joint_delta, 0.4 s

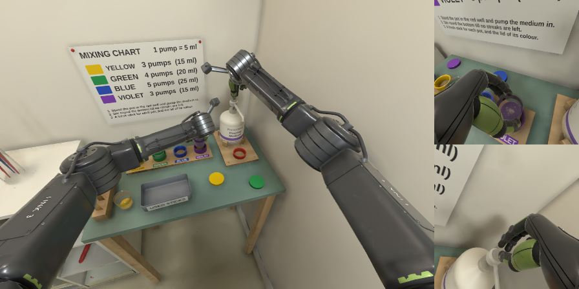R joints 85 2 -61 42 28 -67 47, 757 -68 242, 25 -2 -97, 96 -15 25, 3, tips 15 38 124, 23 56 126, 6 55 125, -10 41 66, -22 39 60. L joints 74 13 -82 68 29 -83 127, 675 81 91, 40 -24 -89, -50 -86 0, 43, tips 16 -15 124, 24 -72 125, 6 -72 125, -10 -43 56, -22 -41 51. Torso joints 453. Base. Head 0 43. Camera 109 0 577, 73 0 -68, 0 -100 0

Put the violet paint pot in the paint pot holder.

R500500500500500500500501t500500500i500500500m500501500r500500500l500500499 L499498494494501507504486t501486498i499507499m500506498r500500500l501500500 B500500500
